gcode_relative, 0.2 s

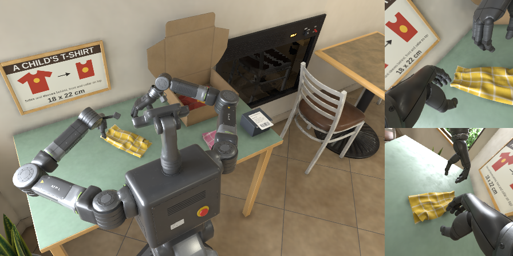R 535 -102 108, -7 4 -100, 29 96 2, 42, tips 15 19 124, 21 75 125, 4 75 125, -13 75 122, -28 77 109. L 548 92 108, 0 -7 -100, -95 31 -3, 45, tips 15 -18 124, 21 -78 125, 4 -78 125, -12 -79 122, -28 -81 109. Base. Camera -499 288 1157, 59 -39 -71, -51 -86 4

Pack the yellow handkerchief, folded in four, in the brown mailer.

T1 G91 G1 X11.2 Y9.6 Z-2.2 A0.9 B1.4 C-3.2 S41.5
T2 G91 G1 X-16.8 Y-0.4 Z-1.9 A-1.8 B0.3 C5.0 S42.7
T2 M100 (index) 0.0 1.0 0.0
T2 M100 (ring) 0.0 1.0 0.0
T2 M100 (little) -0.1 1.3 0.0
